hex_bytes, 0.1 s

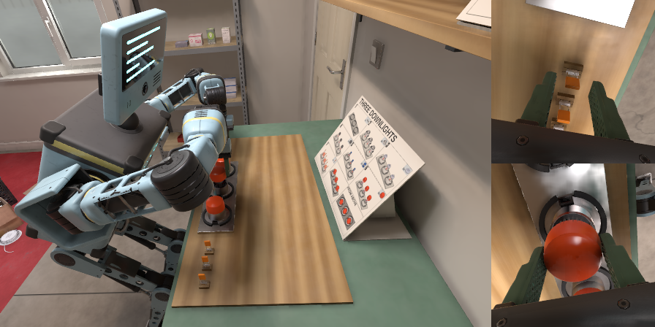R -138 540 726, 0 100 0, -100 0 2, 56. L -144 572 972, -1 100 1, -100 -1 2, 36. Base. Camera 643, -5 57 82, 100 8 0

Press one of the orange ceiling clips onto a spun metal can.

80480A85180080080093E7FC7FC842800800800ABB800800800
